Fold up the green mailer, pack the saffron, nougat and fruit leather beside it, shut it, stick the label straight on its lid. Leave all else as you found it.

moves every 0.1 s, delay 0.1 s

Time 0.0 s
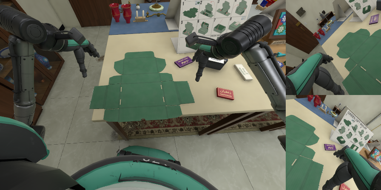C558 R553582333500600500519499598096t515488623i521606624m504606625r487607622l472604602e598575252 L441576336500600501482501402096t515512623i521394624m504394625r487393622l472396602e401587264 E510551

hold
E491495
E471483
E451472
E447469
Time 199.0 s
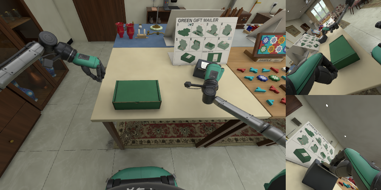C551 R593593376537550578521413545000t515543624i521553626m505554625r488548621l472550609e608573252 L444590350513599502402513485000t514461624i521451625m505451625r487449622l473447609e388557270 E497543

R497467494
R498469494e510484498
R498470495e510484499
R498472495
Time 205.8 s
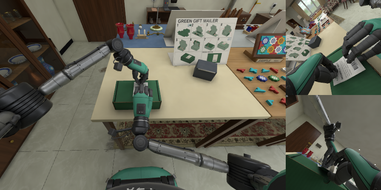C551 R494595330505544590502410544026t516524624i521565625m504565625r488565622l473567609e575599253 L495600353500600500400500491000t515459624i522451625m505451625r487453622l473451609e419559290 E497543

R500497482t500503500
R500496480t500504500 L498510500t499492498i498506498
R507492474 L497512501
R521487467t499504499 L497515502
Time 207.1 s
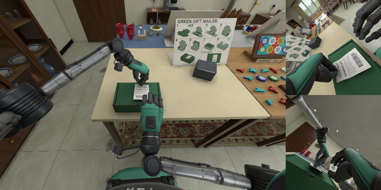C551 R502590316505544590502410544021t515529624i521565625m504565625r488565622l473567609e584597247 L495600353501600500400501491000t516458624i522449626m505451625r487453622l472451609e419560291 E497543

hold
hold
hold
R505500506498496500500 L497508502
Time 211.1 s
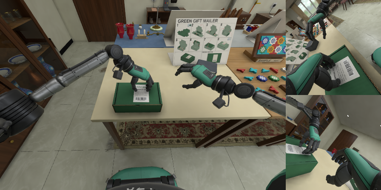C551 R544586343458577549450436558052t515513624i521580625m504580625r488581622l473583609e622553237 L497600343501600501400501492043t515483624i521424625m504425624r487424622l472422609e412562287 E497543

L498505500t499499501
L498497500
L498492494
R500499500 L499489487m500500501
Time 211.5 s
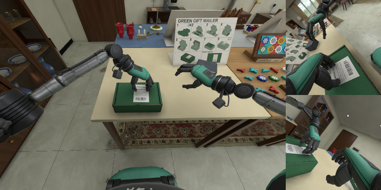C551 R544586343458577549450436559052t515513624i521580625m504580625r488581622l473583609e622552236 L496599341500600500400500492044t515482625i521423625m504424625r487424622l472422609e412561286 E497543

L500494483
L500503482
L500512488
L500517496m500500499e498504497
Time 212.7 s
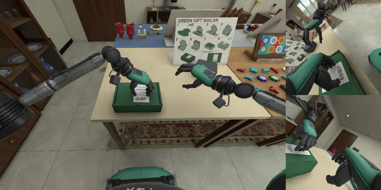C551 R544585343458577549450436558052t515513624i521580625m504580625r488581622l473583609e622552237 L496598330500600500400500492044t515483624i521423625m504423626r487423622l472422609e406562283 E497543

L500512490t500500501
L500517497
L500513500
L499510500m500499501
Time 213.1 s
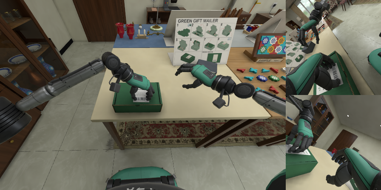C551 R544586343458577549450436558052t515513624i521580625m504580625r488581622l473583609e622553237 L496601329501600501400501492043t515483625i521424625m504425625r487423622l472422609e405564282 E497543

hold
Lt500499500m500498501
hold
hold
hold
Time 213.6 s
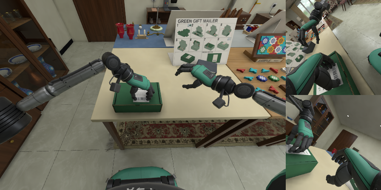C551 R544586343458577549450436558052t515513624i521580625m504580625r488581622l473583609e622553237 L496601329501600501400501492043t515483625i521424625m504425625r487423622l472422609e405564282 E497543

Li501499501m500497502
R500500500
Lt500498500
Lm499496502
Lt500498499
R500500501
Li500498500
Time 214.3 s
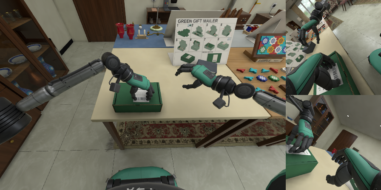C551 R544585343458577549450436558052t515513624i521580625m504580625r488581622l473583609e622552237 L497601329502600501400502492042t515482624i521425625m504425625r487423622l472422609e405564281 E497543

L498503500m499495501
L498496500i500501500m499499501r500502500l500501500
L500493501t500497500i500503500m500501500r500503500l500503500
L501494501t501485498i500509499m501506499r500506500l500506500
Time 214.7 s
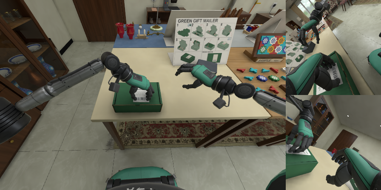C551 R544585342458577549450436559052t515513624i521580625m504580625r488581622l473583609e622552236 L496599328500600500400500492041t515481624i521425625m503424626r487425622l472423609e405563281 E497543

L500497500t502476495i500513498m501508498
L500498500t499502501i500502500m500503500l500502500
L500498501t499506503i500500501m500503501r500504500l500504500
Lt499506502m500499501r500505500l500506500
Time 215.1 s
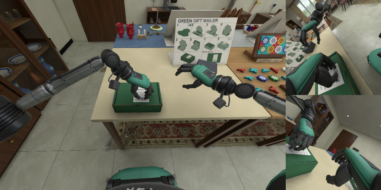C551 R544585343458577549450436558052t515513624i521580625m504580625r488581622l473583609e622552236 L496598328500600500400500492023t516470623i521433625m504430625r487430622l472427609e405563282 E497543

L500498500t501489497i500506498m500502499r500505500
L500498500t500498500i500503500m500504500
L500498500t499499501i500503500r500505500l500504500
Li500501501m500504501
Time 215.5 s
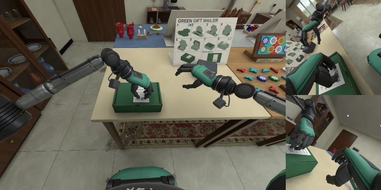C551 R544585343458577549450436558052t515513624i521580625m504580625r488581622l473583609e622552236 L496598329500600500400500492019t515469624i521436625m504434625r487436622l472434609e405563282 E497543

L500508501t500498500i500504500m500505500
L500519502t500499500i500501500m500501500
L500517501t501488497i500506499m500503499
Lt500501500i500499500m500499500
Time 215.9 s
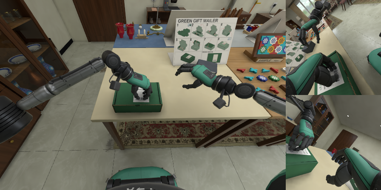C551 R544585343458577549450436558052t515513624i521580625m504580625r488581622l473583609e622552237 L496601330500600500400500492013t515467624i521439625m504438625r487439622l473436609e406564282 E497543

L499503500t501490497i500505499m500502500
L497495501t502483493i500510497m500504499e498494502
R499500501 L498490507t502478491i499512496m500506498
L499488515t501487495i499507498
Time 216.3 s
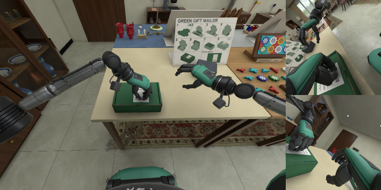C551 R544586343458577549450436559052t515513624i521580625m504580625r488581622l473583609e622552236 L496599329500600500400500492000t516455620i521445623m504442624r487439622l473436609e406562282 E497543

L500495519t499514505i500495502m500496502
L500503520m500495503
L500506514
L500504506
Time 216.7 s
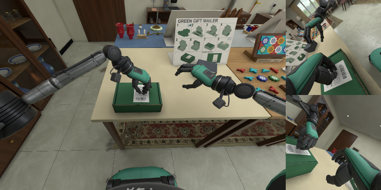C551 R544586343458577549450436558052t515513624i521580625m504580625r488581622l473583609e622552236 L496599338500600499400500492009t515464624i521441625m504440625r487439622l473436609e410562285 E497543

hold
hold
R500499499 L500506499
R500499499 L500512499
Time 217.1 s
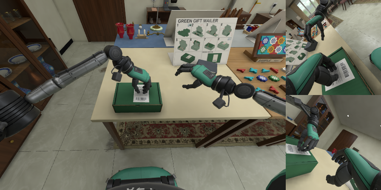C551 R544585343458577549450436558052t515513624i521580625m504580625r488581622l473583609e622552236 L496600338500600500400500492012t515467624i521440625m504440625r487439622l473436609e410562285 E497543

L499510499
R499500500 Li500498500
hold
hold
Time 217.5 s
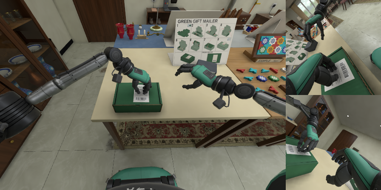C551 R544585342458577549450436558052t515513624i521580625m504580625r488581622l473583609e622551237 L496600339500600501400500492012t515467624i521440625m504440625r487439622l473436609e410562285 E497543

Lm500499501
hold
L499507499i501498501m500498501
L499496499
L497484499t501503501i500495501m500495501r500496500l500497500
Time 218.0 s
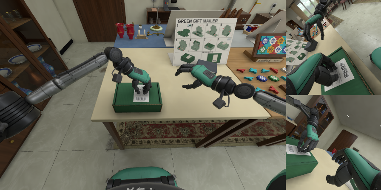C551 R544585342458577549450436559052t515513624i521580625m504580625r488581622l473583609e622551236 L496599338500600500400500492014t515467624i522438626m504438626r487439622l473436609e410562285 E497543

L488479499
L479483498t500502500i500499500m500498500
R500500499 L474487498t500505500i500497500m500497500r500496500l500496500
L471489498t500502499i500500499m500500499r500499500l500499500
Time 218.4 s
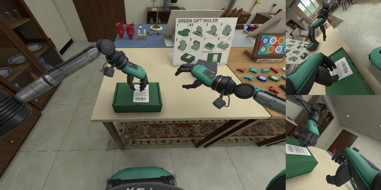C551 R544585342458577549450436558052t515513624i521580625m504580625r488581622l473583609e622551236 L487592337500600500400500492022t515472625i521434626m504434626r487434622l473432609e405560283 E497543

L464490498t500506500i500495500m500495500r500495500l500494500
L457492497t500501500i500499500m500499500r500499500l500499500
L453492497t500506500i500494500m500494500r500494500l500494500e473491480
L452492496t500502500i500498500m500498500r500498500l500499500e474490479
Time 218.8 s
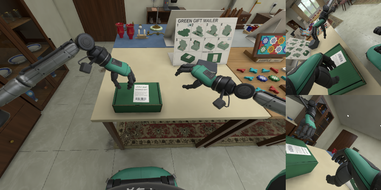C551 R544586342458577549450436558052t515513624i521580625m504580625r488581622l473583609e622552236 L471589336500600501400500492028t515475625i521432626m504431625r487431622l473429609e394557276 E497543

L452492497t500507500i500493500m500493500r500494500l500494500e476491479
L455494497t500511500i500490500m500490500r500490500l500491500
L472496499t500512500i500489500m500489500r500489500l500488500
L490498499
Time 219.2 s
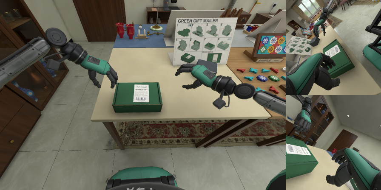C551 R544585342458577549450436558052t515513624i521580625m504580625r488581622l473583609e622551236 L453586336500600501400500492053t515488625i521419626m504419626r487419622l473416610e386554268 E497543

Lt500503500
hold
hold
hold
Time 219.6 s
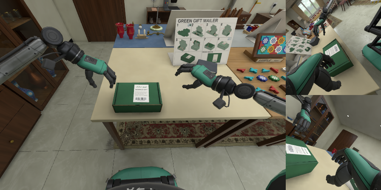C551 R544585342458577549450436558052t515513624i521580625m504580625r488581622l473583609e622551236 L453586335500600500400500492056t515489625i521418626m504417625r487417622l473414610e385554268 E497543

hold
hold
hold
hold
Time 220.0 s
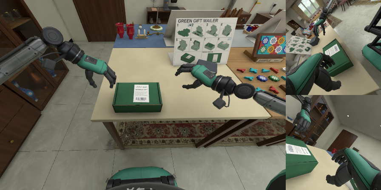C551 R544585342458577549450436558052t515513624i521580625m504580625r488581622l473583609e622551236 L453586335500600500400500492056t515489625i521418626m504417625r487417622l473414610e385554268 E497543

hold
hold
hold
hold
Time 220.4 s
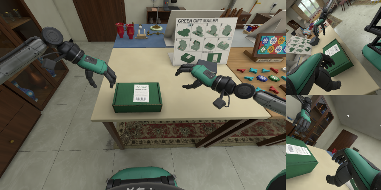C551 R544585342458577549450436558052t515513624i521580625m504580625r488581622l473583609e622551236 L453586335500600500400500492056t515489625i521418626m504417625r487417622l473414610e385554268 E497543

done
